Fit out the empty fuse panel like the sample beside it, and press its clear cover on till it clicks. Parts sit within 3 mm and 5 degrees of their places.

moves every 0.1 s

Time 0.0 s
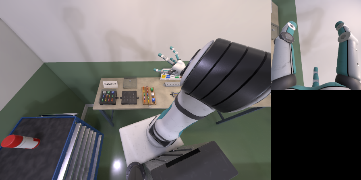C554 R552599387440507580572462558158t500410647i585472647m553573647r447573647l415472647e536528281

hold
Ri502499499l498499499
Ri510497495l490497495
Ri519494489l481494489
Ri518494489l482494489
Ri516495489l484495489
Ri512496490l488496490
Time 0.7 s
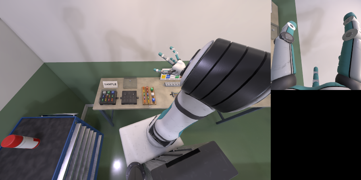C554 R552598387440507580572462558158t500410647i604466636m553573647r447573647l396466636e536528281

hold
Ri505499496l495499496
Ri502499498l498499498
R499502500499500500500t500504500m498497500r502497500
R498505499497500501500t500507500m496494500r504494500
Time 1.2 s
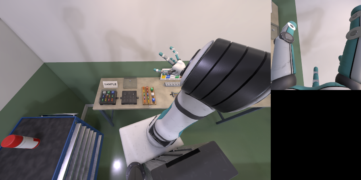C554 R552599387440507580572462558158t500411647i612463629m552572647r448572647l388463629e536528281

R496511499493500501500t500510500m494492500r506492500
R495516499489499502500t500511500m494491500r506491500
R493521498486499502500t500509500m494491500r506491500
R491526497484500502500t500507500m494491500r506491500
R491527496483500502500t500505500m493491500r507491500
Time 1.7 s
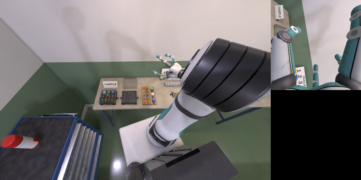C554 R548609386439522576573478565131t500426647i612463629m543559647r457559647l388463629e536528281

R492528495483500501500t500505500m493491500r507491500
R492528494483501501500t500506500m493491500r507491500
R493527494482502500500t500507500m493491500r507491500
R494526494482502499500t500508500m493491500r507491500
R494526493483502499500t500508500m493491500r507491500
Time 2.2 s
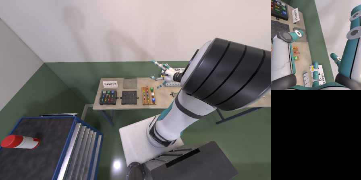C554 R544625383440544567575501566103t500435647i612463629m533546647r467546647l388463629e536528282

R495527492483502499500t500509500m493490500r507490500
R496527492483503498500t500509500m493490500r507490500
R497526493483504497500t500508500m493490500r507490500
R498526492483504497500t500509500m497495500r503495500
R498526492483504496500t500510500m497496500r503496500
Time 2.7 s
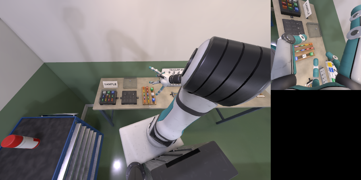C554 R542640378446565553579519558073t500448647i612463629m524533647r476533647l388463629e537528284

R499526492484505495500t500511500
R500526492484505495500t500505499m499498499r501498499
R501526492484505494500t500511497i499501501m494491497r506491497l501501501
R502525493485506493500t500502500i501500500m500500499r500500499l499500500
R502525494486507493500t500502500m499499500r501499500
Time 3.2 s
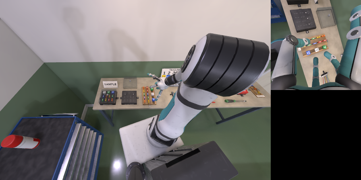C554 R542656373457583535587526543054t500462645i612463629m520527645r480527645l388463629e539529289

R503526494486507493500t500500501m503504501r497504501
R503527495486507492500i499500501l501500501
R504526497487508491500
R505526498488508490500
R505527499489508490500
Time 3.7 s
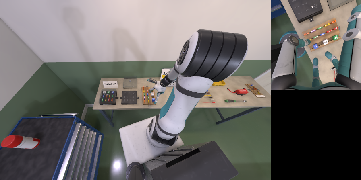C554 R544671371475595517595521524060t500462646i613463629m523531646r477531646l387463629e541531300

R504528500490509489500
R503530503491510489500
R502531506491511489500
R501532507493510490500
R500532507496507492500
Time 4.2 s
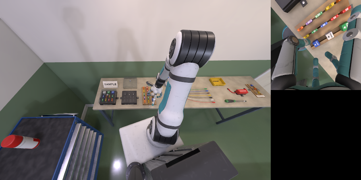C554 R546688373496600502600504504061t500462646i613463629m523531646r477531646l387463629e540538319

R500527504498505495500
R500519501
R500510499
hold
R500500499
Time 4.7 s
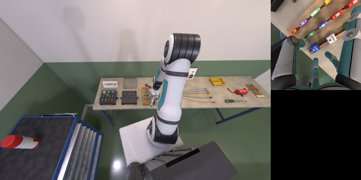C554 R546697374500600500600500500061t500462646i613463629m523531646r477531646l387463629e540544328

hold
R501500499
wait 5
R501498498
hold
hold
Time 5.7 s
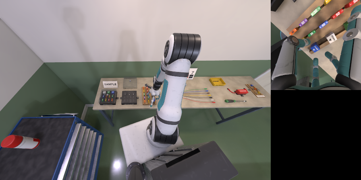C554 R547697373500600500600500500061t500462646i613463629m523531646r477531646l387463629e540543328

hold
R503505497t500501500m499499500r501499500
R507511494t500504500m497497500r503497500
R508513493499499500500
R507511494t500504500m497497500r503497500
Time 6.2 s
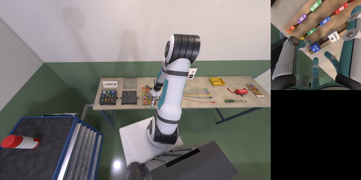C554 R549701372500600500600500500055t500465646i613463629m521529646r479529646l387463629e542546330

R504507496500500500500t500504500m498497500r502497500
Rt500504500m498497500r502497500
Rt500503499m499497499r501497499
Rt500515494i498501502m492489495r508489495l502501502
Rt500501500i500501500m499499500r501499500l500501500
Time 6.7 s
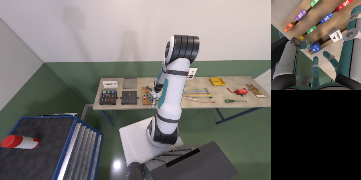C554 R550703371500600500600500500042t500472645i613463629m517524645r483524645l387463629e543547332

Rt500507497i499501501m496495498r504495498l501501501
Rt500493504i501500499m503504503r497504503l499500499
Rt500495502
R501500499t500496503m502502502r498502502
R501504499t500503501m499498501r501498501
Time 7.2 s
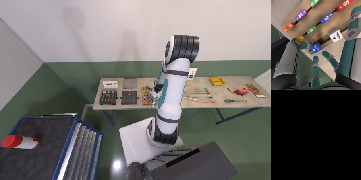C554 R550703371500600500600500500042t500471646i612464630m517524646r483524646l388464630e543547332

R500508500m497496500r503496500
R500509500501500500500t500505500
R500508500t500506500m497496500r503496500
Rm497496500r503496500
Rt500505500m497496500r503496500
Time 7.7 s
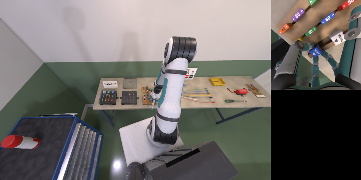C554 R549707371500600500600500500031t500478647i612464630m514519647r486519647l388464630e543549335

Rt500507496m497495497r504495497
Rt500521486i496501504m489485489r511485489l504501504
R500494499t500533475i494502505m483476480r517476480l506502505
R500487499t500535473m482474478r518473478
R495476501t500533474i494502505m483474479r516474479l506502505
